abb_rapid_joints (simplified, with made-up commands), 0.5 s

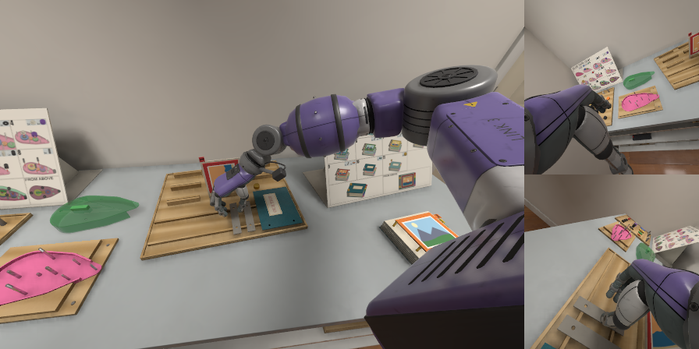R joints -47 129 59 101 123 -36 -45, 507 -132 60, 1 3 -100, 27 96 3, 26, tips 15 26 125, 21 67 125, 4 68 125, -13 68 121. L joints 98 119 -23 125 116 -85 21, 290 380 362, 0 0 -100, -100 0 0, 96, tips 15 12 123, 21 -106 124, 4 -106 125, -13 -107 122. Torso joints 380. Base. Head -29 39. Camera 177 -42 451, 68 -38 -63, -49 -87 0
T_ROB_R: MoveAbsJ [-46.8,129.1,59.0,101.4,122.9,-36.4,-45.4], v10, fine, tool0;
T_ROB_R: g_MoveTo 26.4;
T_ROB_R: Set_thumb [14.6,26.0,124.8];
T_ROB_R: Set_index [21.3,67.4,125.4];
T_ROB_R: Set_middle [4.0,67.6,125.3];
T_ROB_R: Set_ring [-12.7,68.2,121.5];
T_ROB_L: MoveAbsJ [98.1,118.9,-23.0,125.3,116.2,-84.7,20.6], v10, fine, tool0;
T_ROB_L: g_MoveTo 96.0;
T_ROB_L: Set_thumb [15.0,12.0,123.1];
T_ROB_L: Set_index [21.1,-105.6,124.2];
T_ROB_L: Set_middle [4.0,-106.2,125.3];
T_ROB_L: Set_ring [-12.6,-106.9,121.5];
Set_torso [380.3];
Set_base [0.0,0.0,0.0];
Set_head [-29.3,38.7];

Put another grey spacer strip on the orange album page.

T_ROB_R: MoveAbsJ [-51.6,129.9,59.0,99.1,122.9,-33.8,-49.2], v80, fine, tool0;
T_ROB_R: g_MoveTo 26.9;
T_ROB_R: Set_thumb [14.1,26.1,124.8];
T_ROB_R: Set_index [21.3,67.6,125.5];
T_ROB_R: Set_middle [4.0,67.5,124.9];
Set_base [0.0,0.1,0.0];
